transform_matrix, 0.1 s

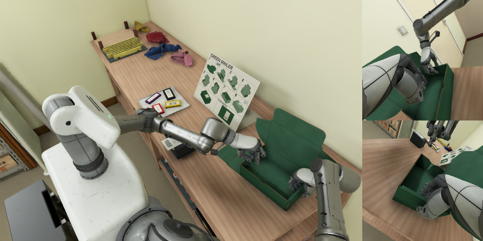R 661 -230 59, 0 0 -100, 7 100 0, 18, tips 16 34 133, 26 68 134, 7 68 135, -10 69 131. L 590 -68 162, 22 -30 -93, -55 74 -38, 0, tips 22 -47 87, 19 -51 134, 6 -47 80, -10 -43 71. Base. Camera 47 -455 1016, 37 64 -68, 79 -60 -13
right matrix: -0.997 0.073 0.003 0.661 0.073 0.997 0.000 -0.230 -0.003 0.000 -1.000 0.059; gripper: 0.018; thumb: 0.016 0.034 0.133; index: 0.026 0.068 0.134; middle: 0.007 0.068 0.135; ring: -0.010 0.069 0.131
left matrix: -0.804 -0.551 0.224 0.590 -0.595 0.744 -0.304 -0.068 0.001 -0.377 -0.926 0.162; gripper: 0.000; thumb: 0.022 -0.047 0.087; index: 0.019 -0.051 0.134; middle: 0.006 -0.047 0.080; ring: -0.010 -0.043 0.071
base: 0.000 0.000 0.000

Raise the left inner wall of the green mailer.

right matrix: -0.997 0.072 0.001 0.661 0.072 0.997 0.000 -0.230 -0.001 0.000 -1.000 0.094; gripper: 0.027; thumb: 0.015 0.027 0.134; index: 0.025 0.074 0.135; middle: 0.007 0.075 0.136; ring: -0.011 0.075 0.131
left thumb: 0.023 -0.047 0.087; index: 0.019 -0.051 0.135; ring: -0.010 -0.043 0.072
